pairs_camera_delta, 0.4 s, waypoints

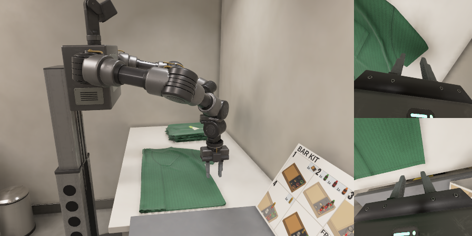R 156 238 1052, 2 96 28, 99 -5 10, 40. L 201 97 1549, 2 96 27, 99 -5 9, 40. Base. Camera 1470, -2 -96 -27

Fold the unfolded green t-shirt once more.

R: position x=+25 y=-2 z=+3 rotation rx=-0.5 ry=-0.1 rz=+0.1 | L: position x=+34 y=+1 z=-6 rotation rx=-0.1 ry=-0.2 rz=+0.1 grip=+4 | base forward=+0 left=+0 turn_left=+0.0
